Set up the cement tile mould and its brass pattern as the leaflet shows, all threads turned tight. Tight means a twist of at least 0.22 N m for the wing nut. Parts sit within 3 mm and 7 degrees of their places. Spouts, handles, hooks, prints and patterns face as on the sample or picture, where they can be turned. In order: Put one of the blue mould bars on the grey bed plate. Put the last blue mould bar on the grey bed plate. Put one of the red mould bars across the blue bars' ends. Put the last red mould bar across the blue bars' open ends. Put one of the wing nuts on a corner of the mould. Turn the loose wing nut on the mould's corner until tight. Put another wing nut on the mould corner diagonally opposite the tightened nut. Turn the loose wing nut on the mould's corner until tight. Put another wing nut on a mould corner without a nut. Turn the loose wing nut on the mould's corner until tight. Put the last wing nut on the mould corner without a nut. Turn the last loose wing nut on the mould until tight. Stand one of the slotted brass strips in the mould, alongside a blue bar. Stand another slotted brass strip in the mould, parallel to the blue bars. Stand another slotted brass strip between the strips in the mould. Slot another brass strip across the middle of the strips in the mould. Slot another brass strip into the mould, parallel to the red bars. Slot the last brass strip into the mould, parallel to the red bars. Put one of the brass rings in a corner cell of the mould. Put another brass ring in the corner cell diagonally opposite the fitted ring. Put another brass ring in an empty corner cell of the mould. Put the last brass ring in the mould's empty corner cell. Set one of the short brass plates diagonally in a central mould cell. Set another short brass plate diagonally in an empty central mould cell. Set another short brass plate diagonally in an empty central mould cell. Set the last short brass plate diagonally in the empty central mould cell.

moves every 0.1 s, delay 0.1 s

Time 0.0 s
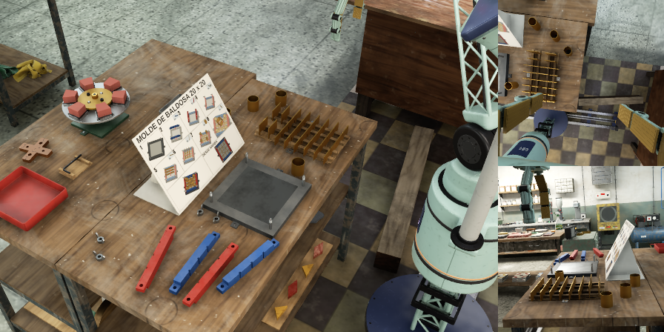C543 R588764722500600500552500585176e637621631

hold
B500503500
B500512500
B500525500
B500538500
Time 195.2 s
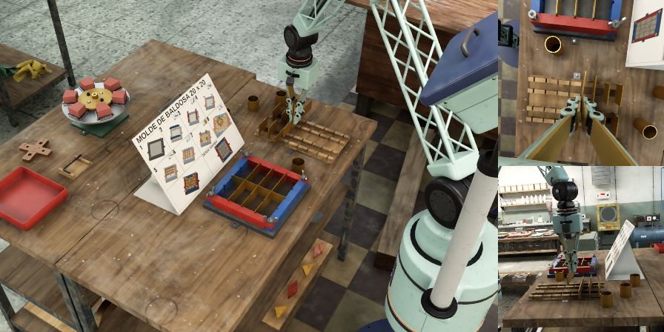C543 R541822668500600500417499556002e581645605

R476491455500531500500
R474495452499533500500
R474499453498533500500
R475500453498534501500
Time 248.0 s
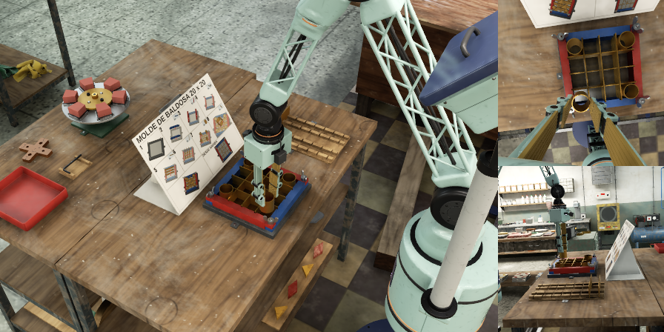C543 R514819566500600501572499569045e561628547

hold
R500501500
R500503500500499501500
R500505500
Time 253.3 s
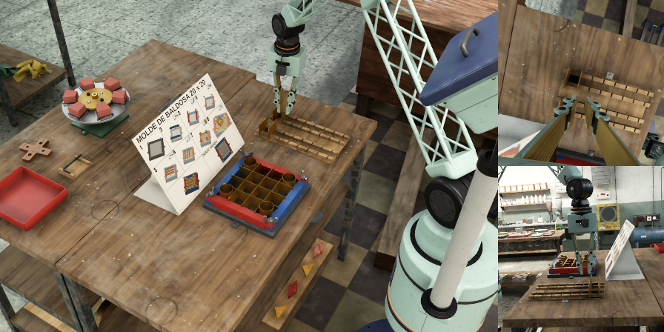C543 R533823689500600498590499456020e577657617

R504505525503507500500
R501506513
R500505506502502500500
hold
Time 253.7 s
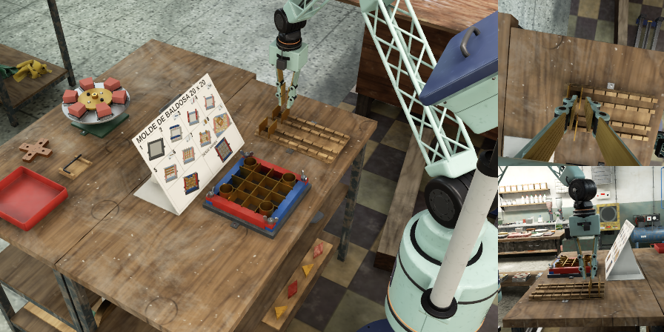C543 R534825696500600499587500450020e578660621

hold
hold
R500509500
R500518501
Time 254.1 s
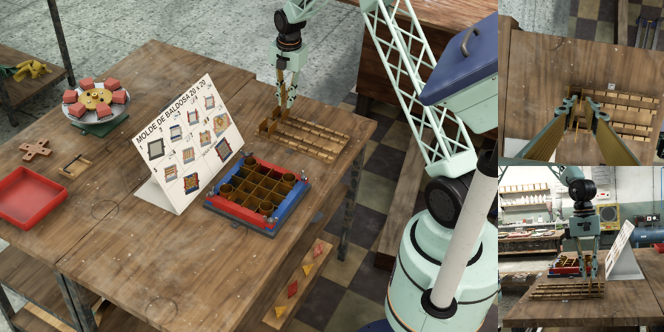C543 R534825696500600500586500449020e577660621

R500523501500501499500
R500519500
R500511500
hold
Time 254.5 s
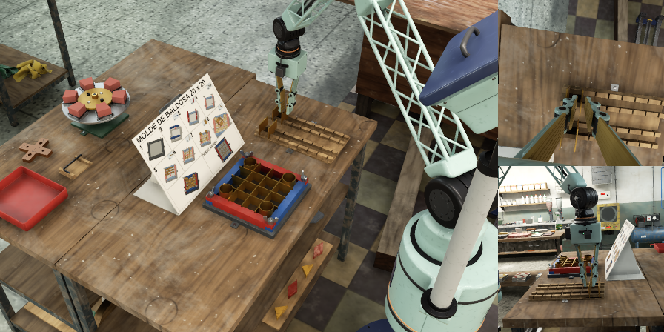C543 R534833697501600500586499448020e575665624

hold
R500500500500500500480
hold
hold
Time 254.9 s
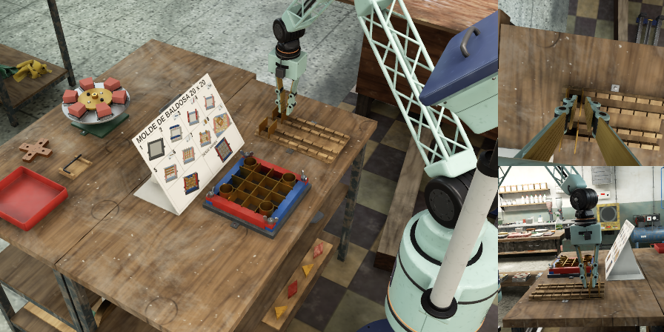C543 R534833697501600500586499448010e575665625

hold
hold
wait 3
R500491500
R500481500
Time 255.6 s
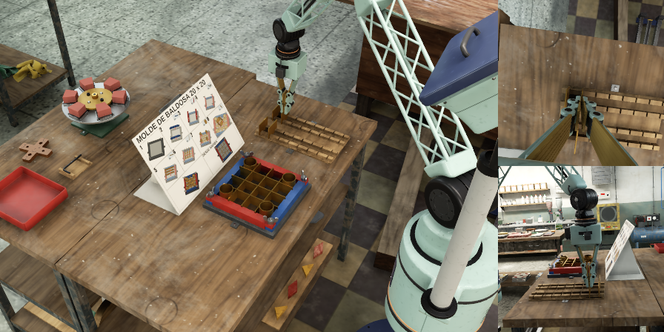C543 R534833697501600500586499448002e575665624

R500469500
R500465499
R499466492500498500500
R496471483499496500500
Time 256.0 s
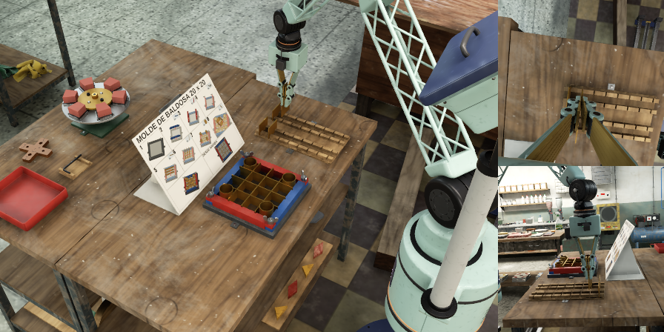C543 R534823696500600500586500448002e578659620

R493480467499493500500
R491487454498490500500
R490492446498488501500
R489496445497487501500
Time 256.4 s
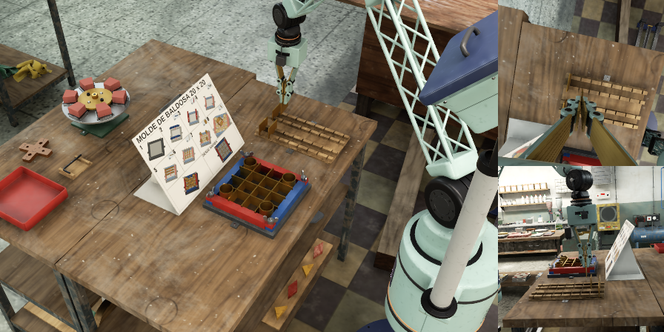C543 R532813682499600501591501459002e578647607

R489499444496487500500
R489500444496487500500
R489500444496487500500
R489500444496487500500
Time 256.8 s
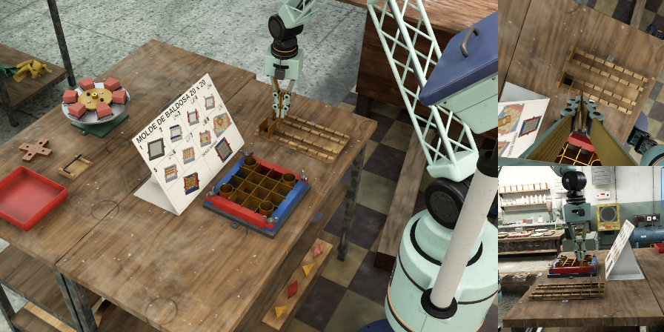C543 R527813659499600499597501476002e576640595

R489500444496488500500
R489500444496488500500
R490500443496487500500
R489500443496487500500
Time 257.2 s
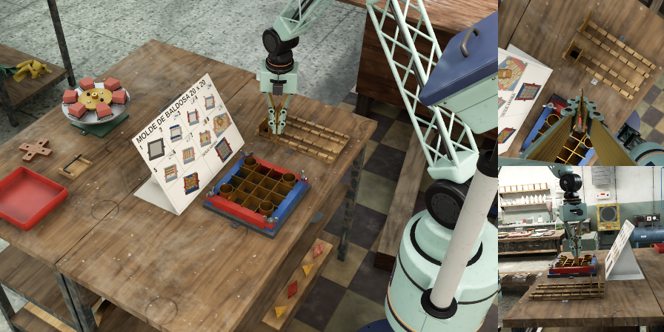C543 R523813636500600496600500494002e573635584

R489500444496487500500
R489500445496487500500
R489500446496488500500
R490500448496489500500
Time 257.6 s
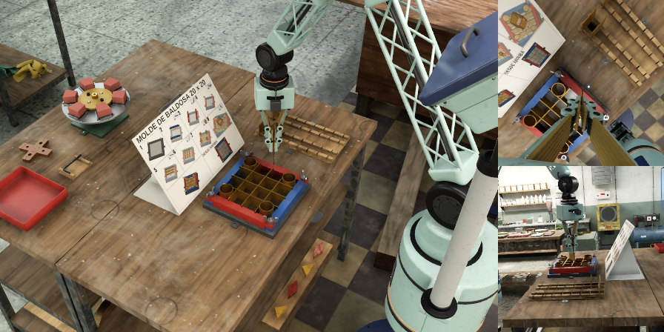C543 R519813616501600494599500510002e570632575

R492505458496491500500
R494509470497493500500
R497513484497496500500
R498514494
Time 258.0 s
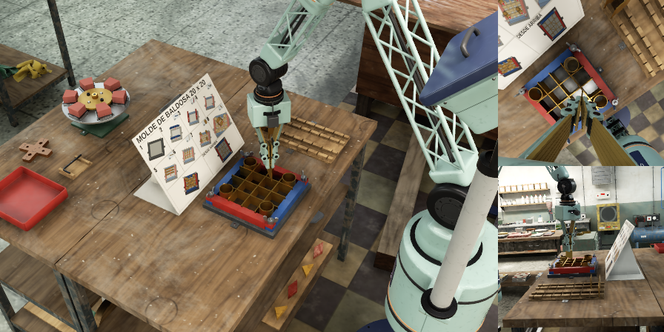C543 R516815597503600492597499524002e565632567

R499511500
hold
R500501500
hold
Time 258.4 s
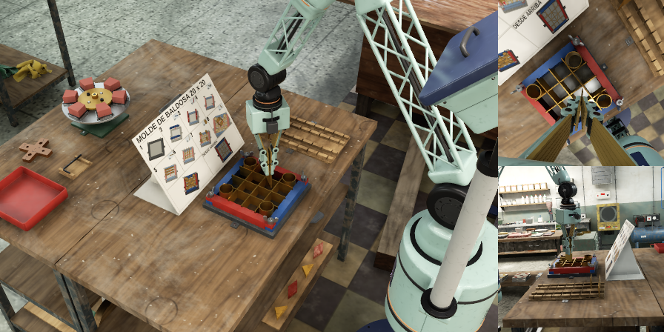C543 R516819596503599490597500525002e563634569

hold
R500499500
hold
hold
R500502500
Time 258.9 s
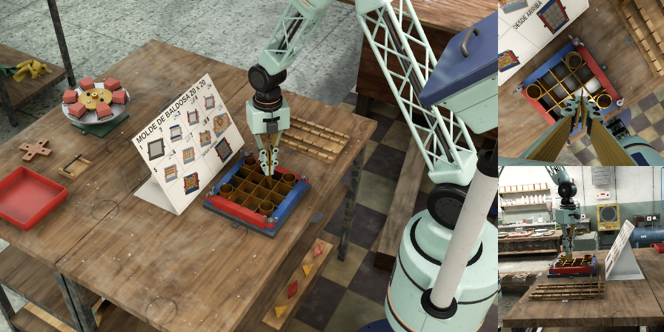C543 R516819596503599490597500525002e563634569

R500504500
R500505500
R500505500
R499504502
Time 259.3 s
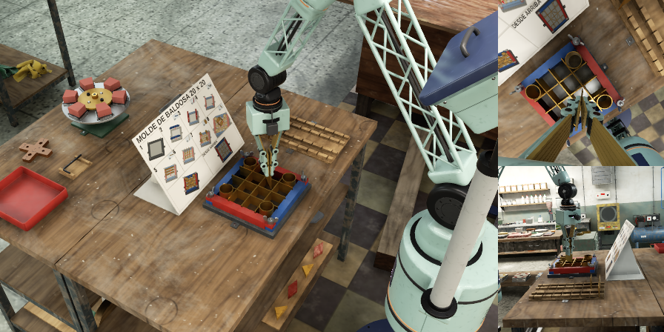C543 R516820596503599490597500525002e562635570

R499502503501500500500
R500502501504500501500
R501503497507500502500
R501504495508500502500
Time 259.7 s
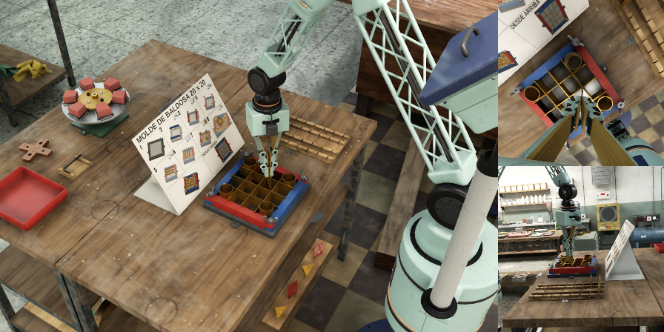C543 R516821597502600492597500525002e562635570

R501505496505500501500
R500510498502500500500
R500513499
R500515499
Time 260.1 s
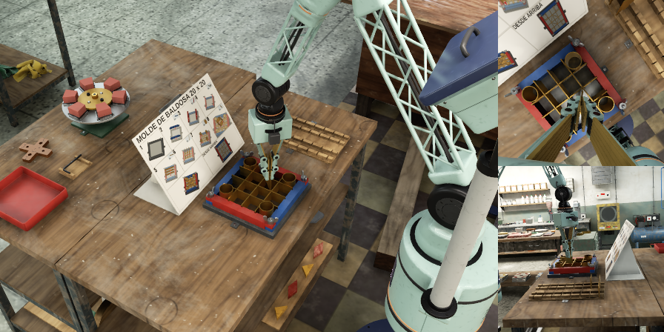C543 R516824596500600500597500525002e560634566

R500514499
R500511499
R500507500
hold
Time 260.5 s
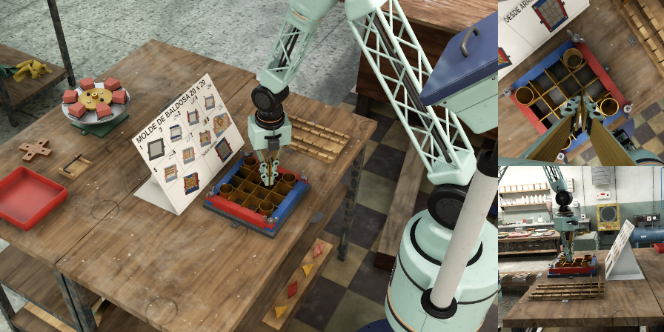C543 R516830595500600500597500525002e556638569

hold
R500501500500500500514
hold
hold
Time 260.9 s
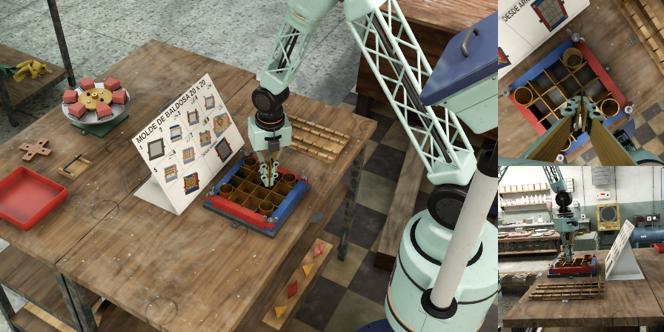C543 R516830595500600500597500525002e556638569

hold
hold
hold
R501500500
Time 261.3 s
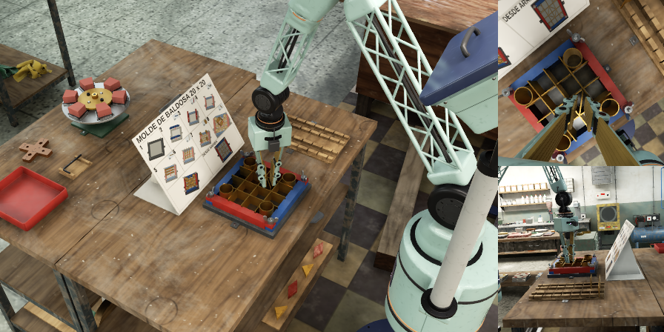C543 R516830595500600500597500525020e556638569

R501493504500501500500
R501486510500502500500
R502482525500505500500
R504484540500508500500
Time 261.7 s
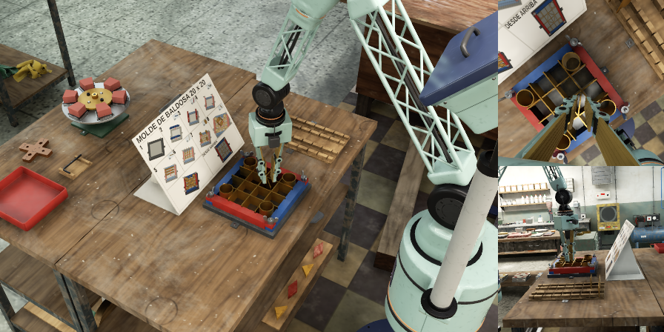C543 R516826600500600500598500521020e560636569

R505490552500511500500
R506495555500512500500
R505499556501512499500
R506500557501512499500
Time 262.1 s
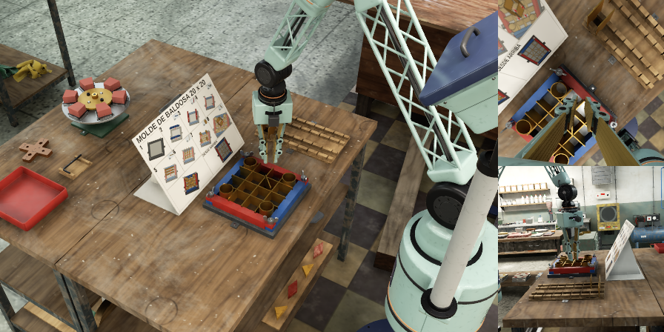C543 R518823619500600499600501507020e564637578

R506501557501512500500
R506501558502512500500
R506500556502512500500
R505501556502512500500
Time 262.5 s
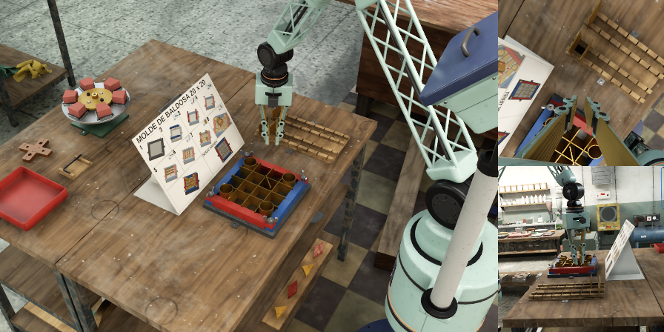C543 R520823642500600498600500490020e567642591

R505501557502512500500
R505501557503512500500
R505500557503512499500
R506501557502511499500
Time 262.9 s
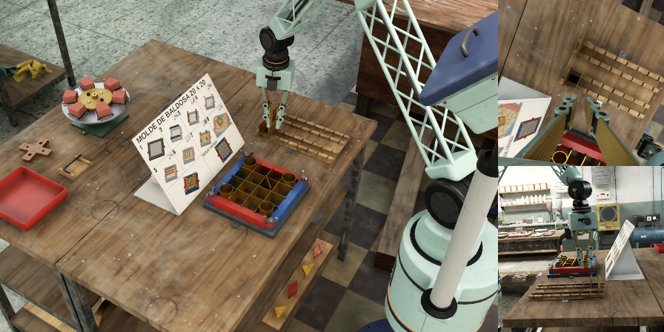C543 R523823668500600498596500471020e570651606

R505501558502511500500
R506501556502512500500
R505500552503511500500
R504502547503510500500
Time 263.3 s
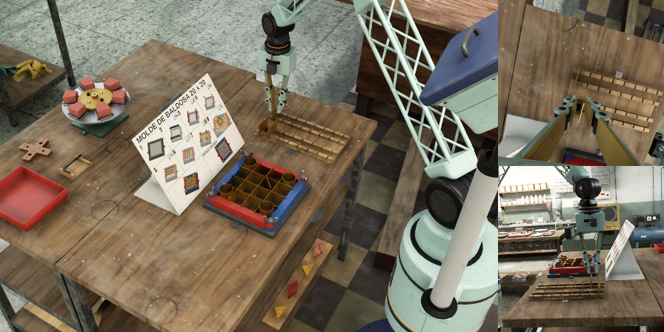C543 R525823691500600498590499456020e572660618

R503505534502507500500
R502507520502504500500
R500506509
R499502503502501500500
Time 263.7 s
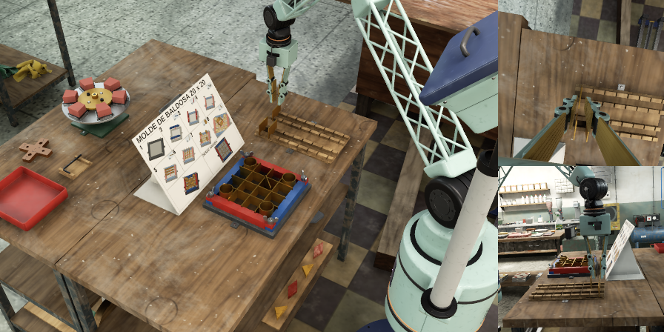C543 R526825701500600499586499450020e573666624

R499501501
hold
hold
hold
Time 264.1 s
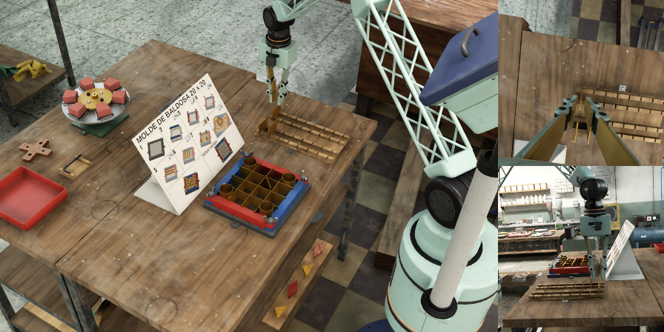C543 R526825701501600500586499449020e573666624

R500509500501500501500
R500518500
R500522500
R500518500
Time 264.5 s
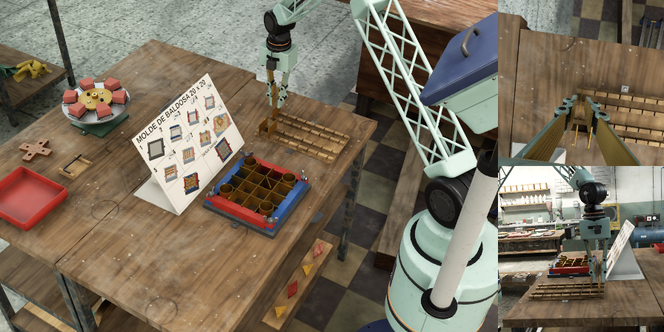C543 R526831702500600500586500449020e572668625

R500510499
hold
R500500500
R500500500500500500480
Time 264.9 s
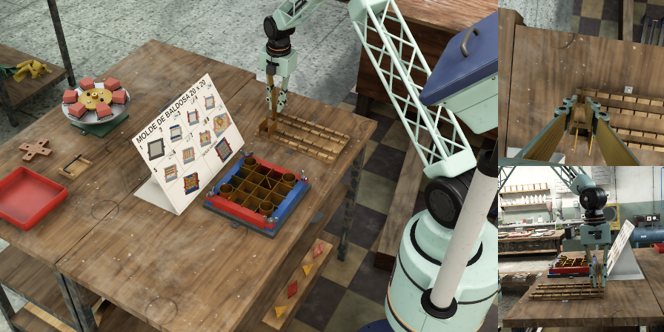C543 R526833701500600500586500449020e571669626

hold
R500500500
hold
hold
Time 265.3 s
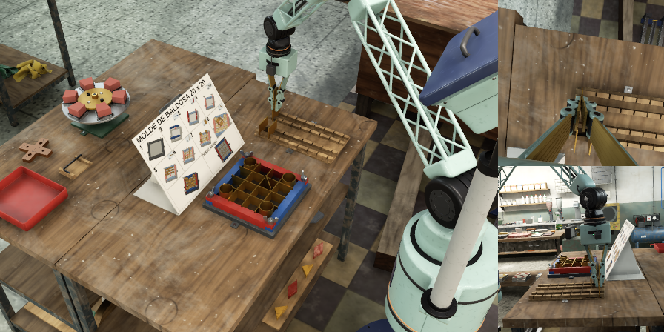C543 R526833701500600500586500449002e571670626

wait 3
R500491500
R500481500
R500470500
R500465499
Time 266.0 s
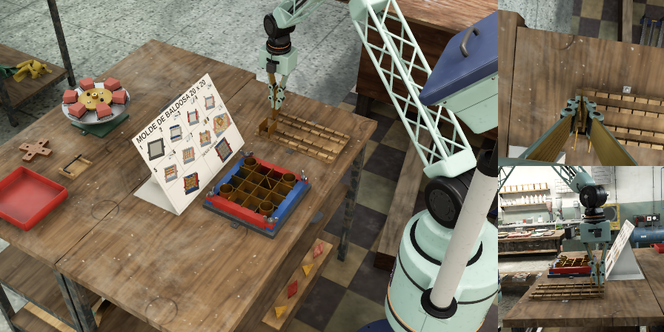C543 R526828701500600501586501449002e573666624

R499466492499502500500
R496471483499504500500
R493480468499507500500
R491486455499510500500
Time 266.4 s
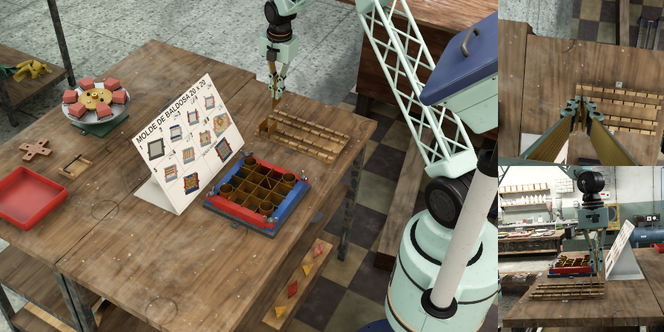C543 R525817698499600500585501447002e575659619

R490492447498512500500
R489496444497512501500
R488499444496512501500
R489500444496512501500
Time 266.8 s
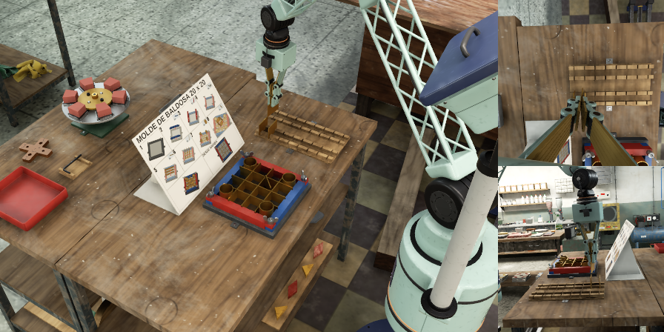C543 R521813675498600500574502433002e573647603

R489500445497513501500
R489500445497513501500
R488499444497512502500
R488500444497512502500
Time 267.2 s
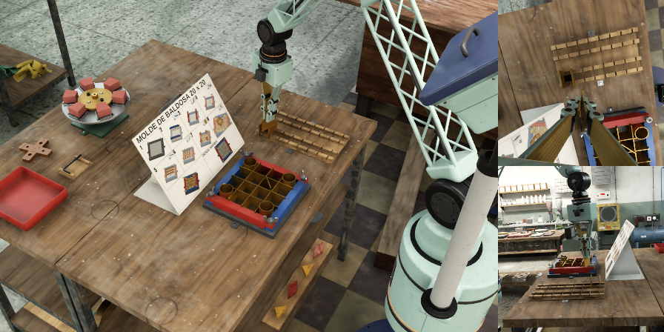C543 R516813652496600499560502420002e571640591

R489500444497513501500
R489500444497513501500
R488500444497512502500
R488499445497512502500
